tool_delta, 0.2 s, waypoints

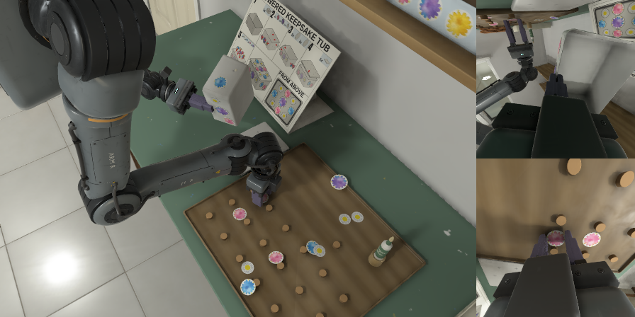R 56 895 527, 0 100 0, -57 0 -82, 37. L -93 781 765, 90 -1 -44, 43 -28 86, 2. Base. Camera 923, -1 81 59, 100 1 0

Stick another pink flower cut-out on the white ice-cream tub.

R494491467503500496497 L500500500500500500499 B500500500
